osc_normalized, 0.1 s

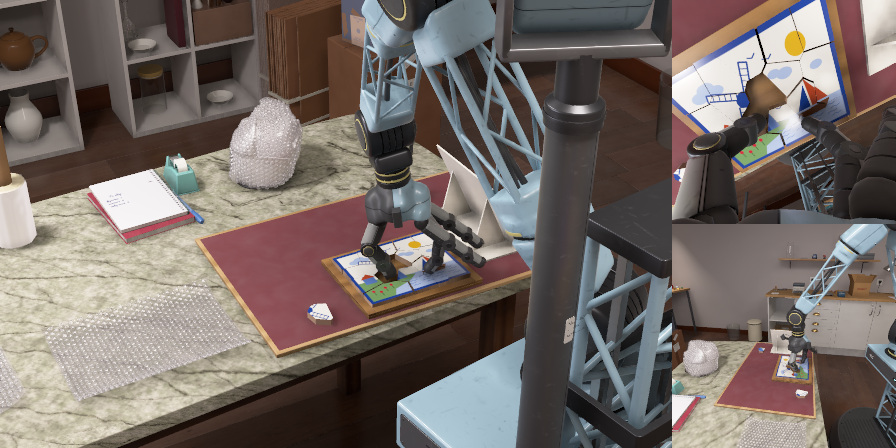R 535 -78 806, -10 -13 -99, -61 -77 16, 48, tips 0 -37 176, 30 124 157, 0 35 178, -30 124 158. Base. Camera -690 913 1878, 70 -48 -53, -57 -82 -2

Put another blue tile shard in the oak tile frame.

[0.000, 0.000, 0.019, 0.000, 0.000, 0.000, 0.27, 0.000, -0.013, 0.000, 0.000, 0.000, 0.000, 0.000, 0.013, 0.000, 0.000, 0.000, 0.000, 0.000, 0.000, 0.000]
